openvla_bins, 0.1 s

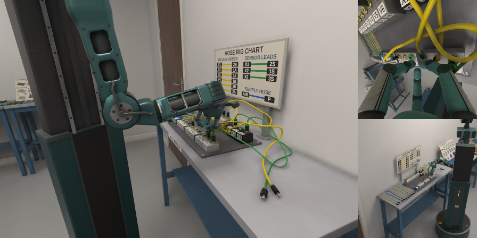R 113 23 763, -9 63 77, -43 68 -60, 10, tips 0 -14 153, 11 6 152, -11 7 152. Base. Camera 1230, -6 -95 -30

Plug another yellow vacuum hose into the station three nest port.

128 127 129 115 128 125 38 128 128 128 128 128 128 128 128 128 128 128 128
